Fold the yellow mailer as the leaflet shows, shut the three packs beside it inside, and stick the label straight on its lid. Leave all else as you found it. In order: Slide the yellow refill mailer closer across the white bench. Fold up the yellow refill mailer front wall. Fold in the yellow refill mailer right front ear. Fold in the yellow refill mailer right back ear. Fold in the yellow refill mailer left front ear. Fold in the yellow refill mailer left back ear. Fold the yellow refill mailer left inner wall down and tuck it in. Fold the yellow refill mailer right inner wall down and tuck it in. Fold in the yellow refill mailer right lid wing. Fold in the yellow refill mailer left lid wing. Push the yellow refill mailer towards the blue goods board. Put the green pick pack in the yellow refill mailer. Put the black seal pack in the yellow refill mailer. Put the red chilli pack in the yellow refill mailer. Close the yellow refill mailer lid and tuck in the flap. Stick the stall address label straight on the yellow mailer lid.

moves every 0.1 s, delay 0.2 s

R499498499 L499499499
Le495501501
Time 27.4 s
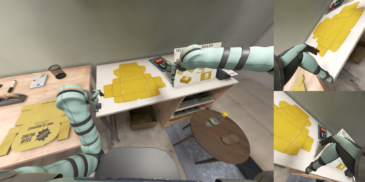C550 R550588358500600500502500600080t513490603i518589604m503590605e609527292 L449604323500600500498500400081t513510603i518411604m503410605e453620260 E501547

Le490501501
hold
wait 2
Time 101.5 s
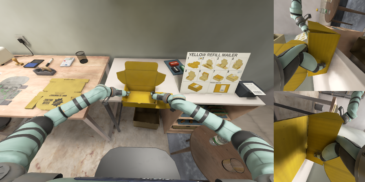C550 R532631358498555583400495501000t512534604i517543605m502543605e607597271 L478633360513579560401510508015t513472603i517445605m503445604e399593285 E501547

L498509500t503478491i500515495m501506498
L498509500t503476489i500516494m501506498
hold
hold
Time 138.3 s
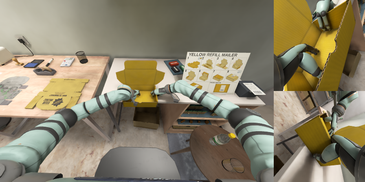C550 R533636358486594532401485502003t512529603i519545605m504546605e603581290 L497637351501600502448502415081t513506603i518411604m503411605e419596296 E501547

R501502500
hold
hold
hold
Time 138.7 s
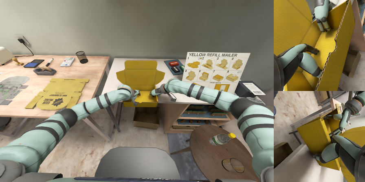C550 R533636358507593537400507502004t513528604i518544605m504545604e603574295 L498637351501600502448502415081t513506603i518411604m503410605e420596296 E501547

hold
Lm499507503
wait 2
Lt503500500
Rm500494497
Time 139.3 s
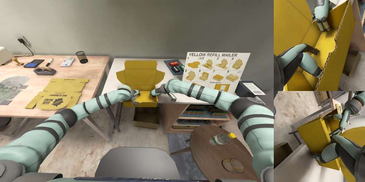C550 R533636358506593537400506501004t513528604i518544605m504545604e603574295 L498637351501600503448503415081t513506603i518411604m503410606e420596296 E501547

hold
hold
Lm499506501
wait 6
Re499506497
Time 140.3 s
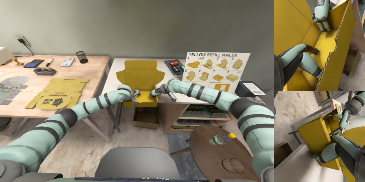C550 R533636358506593537400506501004t513528604i518544605m504545604e603574295 L498637351501600502448502415081t514506603i518411604m504410605e420596296 E501547

Re497518492 Lm498506502
Re495528488
Re492532486
Re489533486
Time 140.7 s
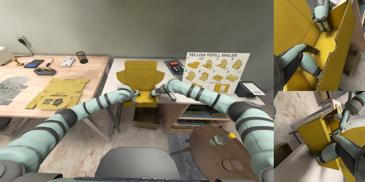C550 R533637358506593537400506501004t513528604i518544605m504545604e602577293 L498638351501600502448502415081t514506603i518411604m504410605e420596296 E501547

Re486533485
Re483531486
hold
hold
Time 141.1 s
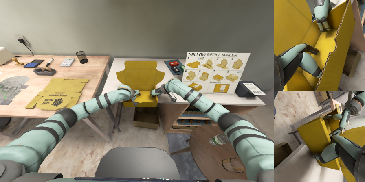C550 R533636358506593537400506501004t513528604i518544605m504545604e598591287 L498637351501600502448502415081t513506603i518411604m503410605e420596296 E501547

hold
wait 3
L498501499
L500494500498501501500
L511493505499511503500t499502501
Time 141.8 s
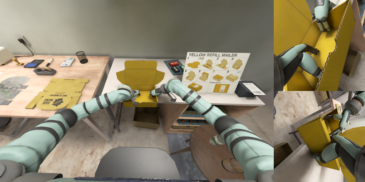C550 R533637358506593537400506501004t513528604i518544605m504545604e595595285 L498637351501600502448502415081t514506603i518411604m503410605e420596296 E501547

L522495509501522504500t498503501m500501500
Rt503526488i498485492 L524499509503525503500t497503501m501496499
Rt502519493i498489495m500495498 L520502507503521502500t498502500m502495498
Rt501507498i499496498m500498499 L511507503501512502500
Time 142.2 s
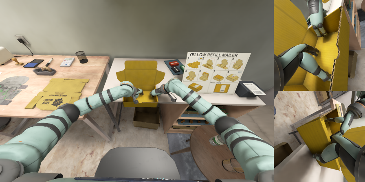C550 R533636358507593537400506501004t513528604i518544605m504545604e596595285 L504636353497600503430500428081t514509604i518411604m502415607e423592299 E501547

Rt500499500i501500500m500501500 L504510500
Rt501499500i501501500 L500510498500501500500m501497500
Rt501499500i501502500m500502500
R503500500t501499499i501503500m500503500 Lm502496502
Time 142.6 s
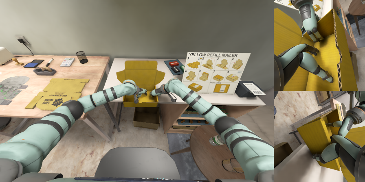C550 R533637358507592538400507501006t513526604i518545604m504546604e596595285 L508638356496600507420501440081t513510603i518411604m502413604e428589303 E501547

R504495500t500495499i501509500m500507500
R504481500502500502500t500490500i501516500m500513500e506498498 Lm503495502
R503466499505500503500t499492501i499517500m500509500e510495497 Lm503494501
R503460499506500503500i499510501m500509501
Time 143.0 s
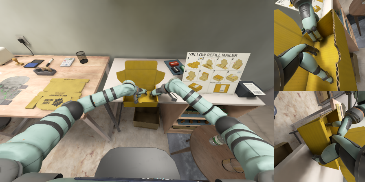C550 R534635358507592538400507502015t513523603i519551605m504551604e596594285 L508638356497600508420502440081t513511603i518411604m502413605e427590302 E501547

R503461500506500503500i499502501 Lm504493501
R504472500504500503500
R506485500502500502500 Lm504492500
R509494501 L500509499
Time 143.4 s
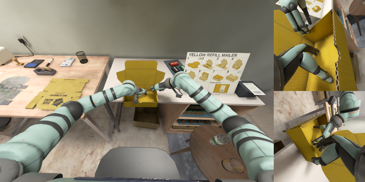C550 R535618358503589546400502502033t513517604i518563605m504561605e601591285 L508638356498600508420503440081t513511603i518411604m502413605e427590302 E501547

R511499501i500499500 Lm504491500
R508503500
R503504500 Lm503495500
R501505500 Lm503498500
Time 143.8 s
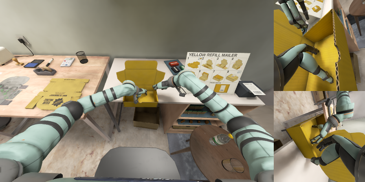C550 R539616358502588547400501502033t513516604i518562606m504562605e604589283 L508638356498600508420503440081t513511603i518411604m504408605e427590302 E501547

R500506500 Lt501499500m502501500
R500507500 Lm501502501
R500507500 Lm501503501
R500509500 Lt501498501m501504502
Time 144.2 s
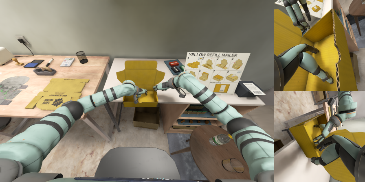C550 R539619358502588547400501502032t513516604i518561606m504562605e604590282 L508638356497600507420502440081t512512603i518410604m505404604e427590302 E501547

R501512500i500501500 Lt502497501m500506502
R502515501 Li500501500m500507502
R502517501 Lm500508502
Ri503503501 Lm501510502
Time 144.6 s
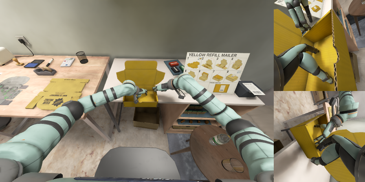C550 R539621358500588548400499502032t513516604i516560604m504562605e604592282 L508638356497600507420502440081t512511603i518410604m504404604e428590303 E501547

Ri504504502 Lt503497501m501511502
R503515503 Lt504497501m501512502
Ri505504503 Lt504496502m501513503
Ri506505503 Lt505495502m501514503
Ri506505503 Lt505494502m501515503
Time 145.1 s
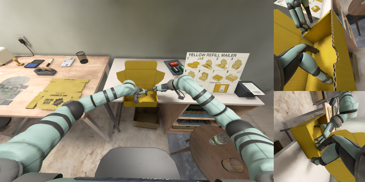C550 R538621358499588548400498502032t513516604i515560603m504562605e603592282 L508638356497600507420502440081t511512602i518411604m503404604e428590304 E501547

Lm501515503
Ri506506503
Ri507506503 Lt505494501m502515502
Ri507507503 Lm502514502
Ri507508502
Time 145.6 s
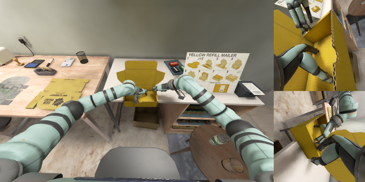C550 R539621358499588548400498502032t513516604i516559605m504562605e604592282 L508638356497600507420502441081t512510603i518411604m503408605e428590304 E501547

Lt504494502
Ri507508501 Lt504494501m502511502
Ri508509501 Lm502508502
Lt503496500
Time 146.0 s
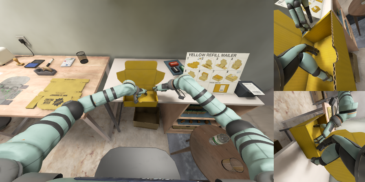C550 R539620359499588548400497502032t513516604i516560606m504562605e604592282 L508638357497600508420502440081t514508604i518411604m503415605e428590304 E501547

Lt502498500m502503502
R501516502i509508501 Lt502499499m502502502
R501511502 Lt503499500m501501502
R502499503i505502500 Lt502499500m501499502
R503492503i496496500 Lm501498502
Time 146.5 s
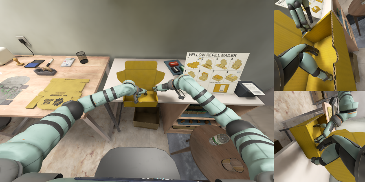C550 R539622358499588547400498502035t513516604i520566606m504562605e603593282 L508638356497600508420502440081t515507603i518411604m504417605e428590304 E501547

R502489502t500503500i493497499m500501500 Lt500498500m500496502
R502490500499501501500t500499500i495498499 Lm500494501
R503492500497503504500i497497499 Lt499498500m500492501
R505493500495507507500t500498500 Lt498499500m500491501
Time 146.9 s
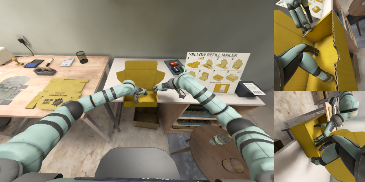C550 R539619358501588547400501502034t513517604i521566606m504562605e604591282 L508637356498600508420503441081t516508603i518411604m505418606e427590303 E501547

R507494500493510511500i499499500 Lt498499500m499490500
R509495499490514515500t500499500e504507489 Lm499488500
R510496499487517519500m500501500 Lt498499500m499487500
R511498498485521522500t500499500 Lt498499500m499486499
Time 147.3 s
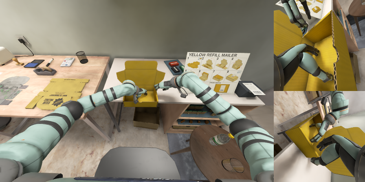C550 R541616358496591541401490512035t512516604i518563605m504563605e606590281 L508637356498600508420503440080t515507603i518411604m504417606e427590303 E501547

R512498498483524525500t500498500i500501500m500501500 Lt497499500m499485499
R511498498481526529500 Lm500485498
R510498497480528531500i500501500m500501500
R509498496479529532500i500501500
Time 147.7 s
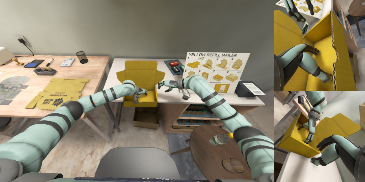C550 R545615356475594524418466546036t512515604i518564605m504564605e608594274 L508637356497600507420502440081t514507602i518411604m503409606e427590303 E501547

R507497496479529532500t500499500i500501500m500502500 Lm500499500
R506497496479529531500i500501500e496516473 Lt497498500m500502500
R506496497480527529500t500498500i500502500e492517475 Lt496498500m501503501
R506495498482524526500i500501500e489517479 Lm501506501
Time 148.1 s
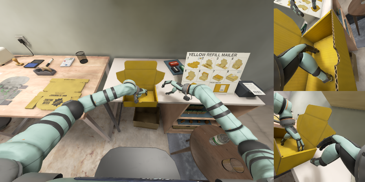C550 R548613354440579515467459585039t512514604i518565605m504565605e609600262 L508638356496600506420500440081t514508602i518411604m503402604e427589303 E501547

R505495499485522523500t500497500i500502500m500502500 Lm501507502
R505496500487519519500i500502500 Lm501509502
R504496500489515516500 Lm501510502
R503496501492511512500 Li500500499m501512502
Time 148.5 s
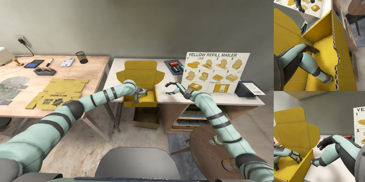C550 R550611353420555523515481597042t512512604i518566605m504567605e605607252 L508638356496600506420500440081t514509602i518411604m503402604e427589303 E501547

R503497502494508508500 Lt496497501i500501500m501512503
R502499505497504505500 Li500502501m501513503
R501500511499501502500 Lt495496500i500503501m501513503
R500502523 Li500505501m501512502
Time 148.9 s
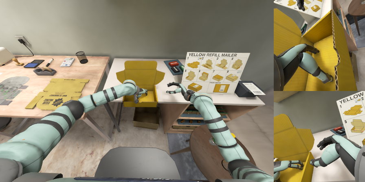C550 R552609353415543532534498594045t512510604i518568605m504568605e600612249 L508638356496600506420501440081t514509602i518412604m503405604e428589303 E501547

R501504534 Li500505501m501511502
R501504538 Lt498497500i500505501
R500504533 Li500505502m501511503
R500501518500501500500 Lt499498501i500506502
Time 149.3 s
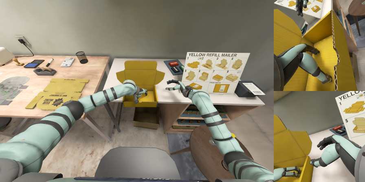C550 R553610363414541532535500594045t512510604i518568605m504568605e599610257 L508638356497600507420502440081t511508602i517415605m503409604e427590303 E501547

Lt500498501i500507502m501511503
R499499500 Li500507501
Lt501498501
R499499500 Li500506501
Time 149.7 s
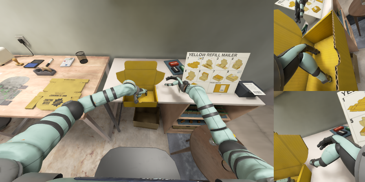C550 R553611371415541532535500594045t512510604i518568605m504568605e597608264 L508638356498600507420502440081t511508602i518417606m504410605e427590302 E501547

Lt502498500i500507501
Li500508501
Lt502498500i500508501m500510501
Li500509502
Lt503498501
Li499510502
Li500508501
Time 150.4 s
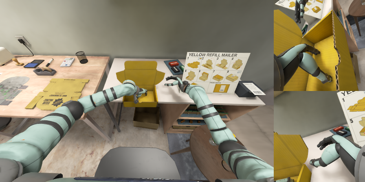C550 R553612371415541532535500594045t512510604i518568605m504568605e597608264 L508638356498600507420503441081t511508602i518418606m504412605e427590302 E501547

Lt504498500i500507501m500507501
hold
Lm500505501
R497499500 Lt504499501m499504502
R487499500 Lt504499501m499502502
R475499500
R471498500 Li500506501m499500501
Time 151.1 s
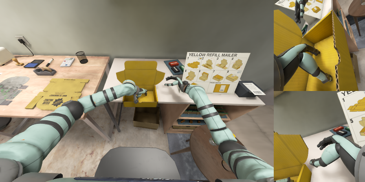C550 R553612371415541532535500594045t512510604i518568605m504568605e597608264 L508638356498600507419502441079t512507602i518418606m504415605e427590303 E501547

R473498499 Lt504499500
R484499491500501500500 Lm499499501
R494500482500502500500 Lt504500500i500505501m499498501
R496500475500504500500 Lt504500500
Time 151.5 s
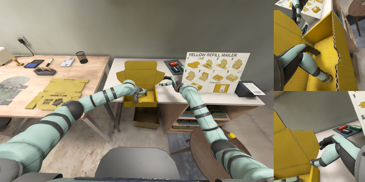C550 R542611371415541532535500594045t512510604i518568605m504568605e590611266 L508638356498600507419502441077t513507603i517419606m504414606e427590303 E501547

R492501472500506500500e479519470 Lm499497501
R484501475500508500500 Li500504501m499496501
R477500480500509500500m500496500 Li500504500m499495500
R471499487500508500500i500497500e466510486 Lt504500500
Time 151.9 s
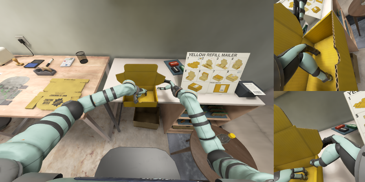C550 R539612361417541538541500591047t512510604i518570605m504571605e584618256 L508637356498600507419502441078t513507603i518419606m504414606e427590303 E501547

R468499495500507500500i500495500e476505496 Li500503500m499494500
R468500502500505500500m500498500e481502505 Lm499494500
R470500509500504500500i500493500m499500500e485499512 Lt501500500m499493500
R475499516500504500500i500494500m500501500e488497518 Li500504501
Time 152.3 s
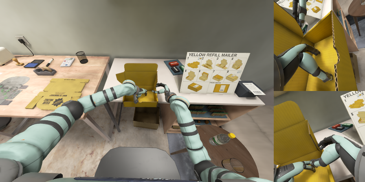C550 R529612356423541548553499585047t512510604i518572605m504568605e570623249 L508637356497600507419502441078t515507603i517419606m504413606e427590303 E501547

R480499519500504500500e491496520 Lm499492500
R489500513e495497514 Li500505501m499493499
R496499506e498498506 Lt500500499
Ri501502500e500499502 Lt499500500m500503500
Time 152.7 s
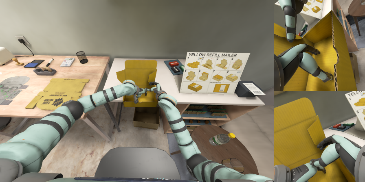C550 R519612361426541554559499581043t512510604i517565605m503568605e565622256 L508637356497600507420502441080t515506603i517419606m503409606e427590303 E501547

Lm501505500
Ri501503500 Li500505501
Ri501504500
R500500501i500505501 Li500505501
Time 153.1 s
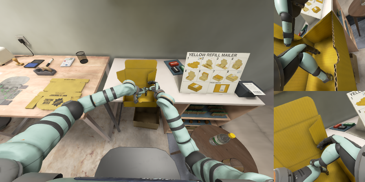C550 R518612363426541554559499581043t512510604i518564605m504568605e564621257 L508638356498600507420502441081t515507602i517419606m503408605e427590303 E501547

hold
Ri500505500 Li500506501
Ri500504500
hold
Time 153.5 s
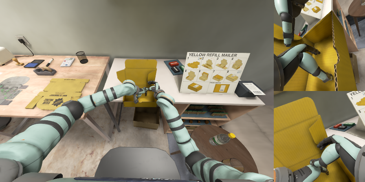C550 R518612363426541554559499581044t512510604i518567606m504568605e564621257 L508638356498600507420502441080t515507603i517419606m503410605e427590303 E501547

hold
Lt499499500
hold
Li501506501
hold
Lt498499500
hold
Ri500503499
Ri499504499
R501499495t501497500i499507499m500504500e507500498
R502499486500498500500t501500500i500504500m500501500e517501493
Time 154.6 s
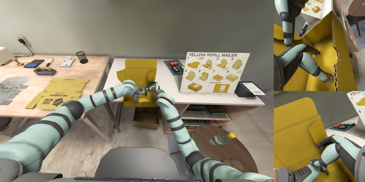C550 R518612363426541554559499581045t512510604i518568605m504568605e564621257 L508638356498600507420502440080t515507602i517419606m503410605e427590303 E501547

R504498479500497500500t500496500i500507500m500504500e525500490
R504498474t500499500i500503500m500501500e526500486
R503499469t500494500i500507500m500505500e518501478
R503499463t500498500i501500500m500501500e510503469 Lt497499500
